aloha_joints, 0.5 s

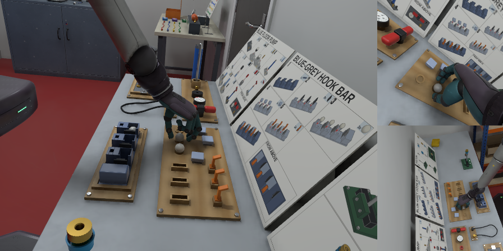R joints -34 39 0 110 -110 13 127, 497 268 21, 0 0 -100, 97 23 0, 35, tips 15 22 125, 24 71 126, 7 71 126, -10 40 66, -21 39 59. Torso joints 628. Camera 626 -427 424, -14 87 -47, 97 21 10
[-0.602, 0.674, -0.002, 1.928, -1.914, 0.230, 2.220, 0.36, 0.015, 0.022, 0.125, 0.024, 0.071, 0.126, 0.007, 0.071, 0.126, -0.010, 0.040, 0.066, -0.021, 0.039, 0.059, 0.628]

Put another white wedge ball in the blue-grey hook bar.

[-0.601, 0.674, -0.001, 1.928, -1.914, 0.230, 2.220, 0.16, 0.015, 0.031, 0.125, 0.024, 0.060, 0.126, 0.006, 0.060, 0.126, -0.010, 0.040, 0.066, -0.021, 0.040, 0.059, 0.628]
